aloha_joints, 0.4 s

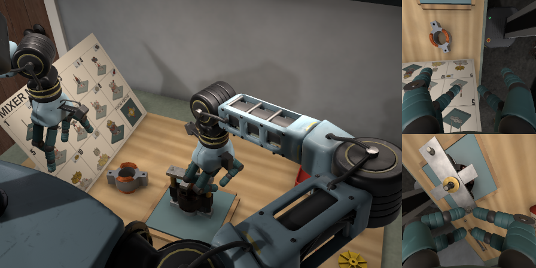R joints 96 43 -100 109 -88 83 -82, 443 -141 146, 0 0 -100, 84 -54 0, 10, tips 19 -13 109, 19 13 109, -19 11 108, -19 -12 108. L joints 103 59 -94 123 -81 91 -119, 392 194 212, 0 -1 -100, -100 6 0, 112, tips 19 64 132, 19 -71 129, -19 -24 131, -19 24 131. Torso joints 756. Base. Camera -116 -324 780, 72 27 -64, 34 -94 -1
[1.791, 1.032, -1.646, 2.152, -1.409, 1.596, -2.079, 1.00, 0.019, 0.064, 0.132, 0.019, -0.071, 0.129, -0.019, -0.024, 0.131, -0.019, 0.024, 0.131, 1.675, 0.756, -1.741, 1.906, -1.536, 1.450, -1.427, 0.09, 0.019, -0.013, 0.109, 0.019, 0.013, 0.109, -0.019, 0.011, 0.108, -0.019, -0.012, 0.108, 0.756, 0.000, 0.000, 0.000]

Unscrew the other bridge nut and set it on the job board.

[1.794, 1.031, -1.644, 2.151, -1.406, 1.599, -2.079, 1.00, 0.019, 0.064, 0.131, 0.019, -0.071, 0.129, -0.019, -0.024, 0.132, -0.019, 0.024, 0.131, 1.693, 0.735, -1.755, 1.927, -1.524, 1.443, -0.739, 0.09, 0.019, -0.012, 0.109, 0.019, 0.013, 0.109, -0.019, 0.013, 0.109, -0.019, -0.013, 0.108, 0.754, 0.000, 0.000, 0.000]
